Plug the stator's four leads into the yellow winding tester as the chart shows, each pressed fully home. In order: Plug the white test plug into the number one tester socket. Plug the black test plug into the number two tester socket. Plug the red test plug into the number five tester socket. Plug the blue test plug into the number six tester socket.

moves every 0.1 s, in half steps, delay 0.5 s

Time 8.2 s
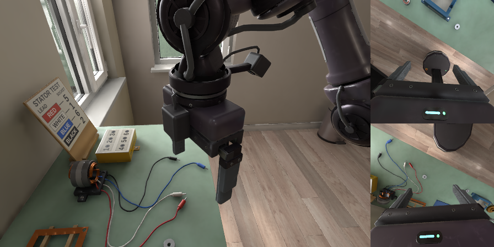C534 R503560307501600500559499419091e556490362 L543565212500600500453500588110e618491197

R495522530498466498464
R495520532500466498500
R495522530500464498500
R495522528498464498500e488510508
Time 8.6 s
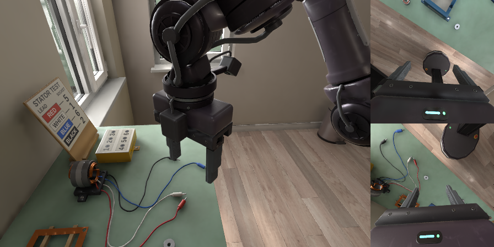C534 R500564314503600500578498438060e557490364 L542565212500600500453500588110e618491197

R495522528498466498500e488512508
R495524528498466498500
R495526528498466498500
R495524526498464498500
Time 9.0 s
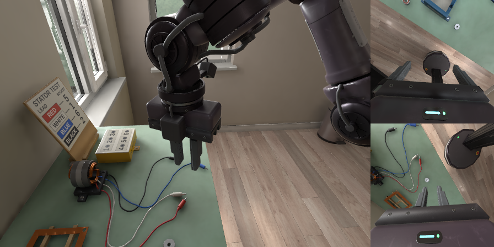C534 R499570321505600500592495461024e557492367 L542565212500600500453500588110e618491197

R495524526498464498500
R495526524498466498500
R497528524498466496500
R497528524498466498500e484510505
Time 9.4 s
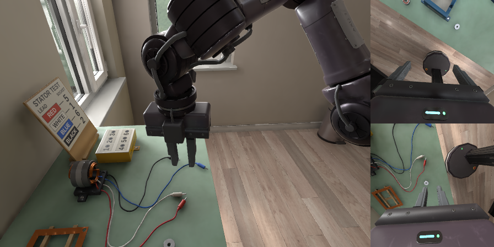C534 R497575327507600500599493484024e556494369 L542565212500600500453500588110e618491197

R497528524496466498500e484512507
R497528524496464498500e486510501
R497528522496464498500e484516503
R497530520496466498500e480522509
